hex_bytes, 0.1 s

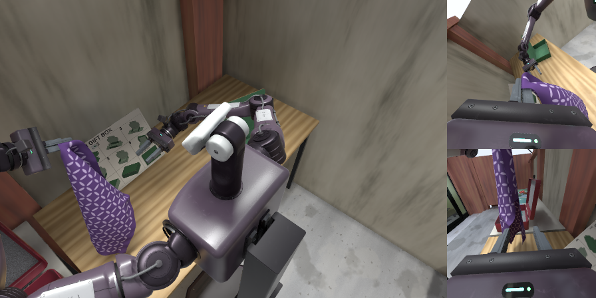R -306 921 721, -63 18 -76, -77 0 64, 50. L -429 623 533, 52 47 71, 31 67 -67, 2. Base. Camera 2073, 1 77 64, 100 -1 0

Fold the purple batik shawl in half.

8008008008008008008C9800800800800800800FF4800800800
